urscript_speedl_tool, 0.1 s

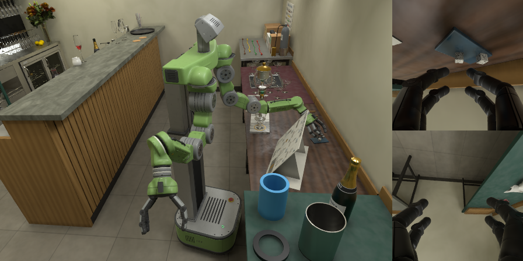R -142 650 496, 3 71 -71, 100 0 4, 99, tips 19 -58 147, 18 58 147, -18 58 147, -18 -58 147. L 747 958 1390, 53 64 -56, 72 0 69, 28, tips 18 22 146, 18 -22 147, -18 -22 146, -18 22 146. Base. Camera 1022, -4 53 85, 100 7 0

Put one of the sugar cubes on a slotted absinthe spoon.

speedl(in_tool([0.000, 0.000, 0.000, 0.00, 0.00, 0.00]), a=5) # right
rq_move(53) # right
set_thumb([0.000, 0.000, 0.000]) # right
set_index([0.000, 0.000, 0.000]) # right
set_middle([0.000, 0.000, 0.000]) # right
set_ring([0.000, 0.000, 0.000]) # right
speedl(in_tool([0.049, 0.002, 0.087, 0.08, 0.00, 0.01]), a=5) # left
rq_move(199) # left
set_thumb([0.000, 0.000, 0.000]) # left
set_index([0.000, 0.000, 0.000]) # left
set_middle([0.000, 0.000, 0.000]) # left
set_ring([0.000, 0.000, 0.000]) # left
set_base([0.000, 0.000, 0.00])
